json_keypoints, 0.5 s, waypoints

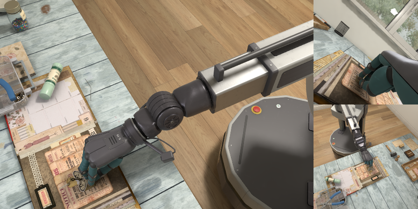R 630 532 783, 36 36 -86, 61 61 51, 0, tips 15 40 122, 25 53 121, 6 54 123, -8 28 64, -17 31 56. Camera 411 759 1472, 16 -55 -82, -96 -28 0
{"arm": {"points": [587.0, 488.6, 886.4, 623.7, 525.8, 777.9, 635.9, 537.9, 788.1], "thumb": [15.0, 40.0, 121.9], "index": [24.9, 52.8, 120.6], "middle": [6.2, 53.5, 123.3], "ring": [-7.7, 28.5, 63.9], "little": [-17.0, 31.1, 55.8]}}

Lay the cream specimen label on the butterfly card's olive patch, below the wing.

{"arm": {"points": [579.4, 480.5, 894.7, 614.2, 515.8, 784.7, 630.2, 531.7, 797.9], "thumb": [14.9, 36.2, 121.3], "index": [24.6, 58.7, 121.7], "middle": [6.2, 58.3, 122.5], "ring": [-8.3, 28.4, 67.0], "little": [-17.5, 30.5, 60.6]}}
